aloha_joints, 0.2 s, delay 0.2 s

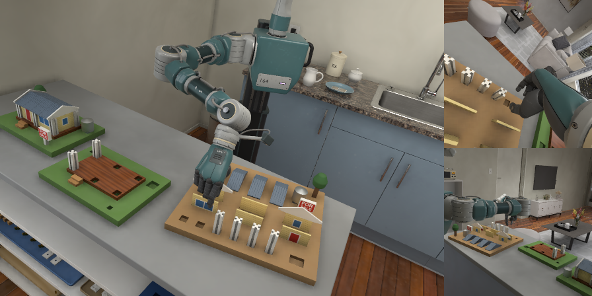R joints 89 40 -94 82 55 -70 70, 687 -197 986, -1 0 -100, 94 -35 -1, 18, tips 15 23 124, 15 70 126, 6 43 74, -10 40 66, -22 39 60. Torso joints 719. Base. Camera 1323 -265 1538, -85 9 -53, 1 99 15
[1.548, 0.702, -1.640, 1.437, 0.959, -1.229, 1.229, 0.19, 0.015, 0.023, 0.124, 0.015, 0.070, 0.126, 0.006, 0.043, 0.074, -0.010, 0.040, 0.066, -0.022, 0.039, 0.060, 0.719, 0.000, 0.000, 0.000]

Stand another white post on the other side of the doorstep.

[1.510, 0.625, -1.638, 1.357, 0.933, -1.193, 1.232, 0.19, 0.015, 0.023, 0.124, 0.015, 0.070, 0.126, 0.006, 0.043, 0.075, -0.010, 0.040, 0.066, -0.021, 0.039, 0.060, 0.726, 0.000, 0.000, 0.000]
